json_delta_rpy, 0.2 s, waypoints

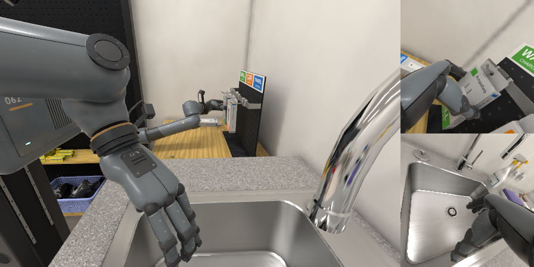R 521 -262 192, 0 0 -100, 82 -57 0, 96, tips 17 -13 122, 29 106 123, 6 107 125, -18 107 121. L 686 502 182, 98 10 -16, 10 -99 2, 74, tips 16 -1 124, 28 -94 127, 6 -89 125, -16 -90 121. Base. Camera 593 -466 440, -5 92 -40, 100 5 0

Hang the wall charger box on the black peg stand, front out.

{"right": {"position": {"x": -0.2, "y": 0.2, "z": 0.2}}, "left": {"position": {"x": 0.0, "y": 0.2, "z": -0.2}, "rotation": {"roll": -0.1, "pitch": 0.0, "yaw": 0.0}, "grip": 0.61, "thumb": {"thumb_x": 1.0, "thumb_y": -20.0, "thumb_z": 0.5}, "index": {"index_x": 0.9, "index_y": 6.1, "index_z": 1.1}, "middle": {"middle_x": 0.0, "middle_y": 9.6, "middle_z": -0.6}, "ring": {"ring_x": 0.0, "ring_y": 5.1, "ring_z": 0.6}}}
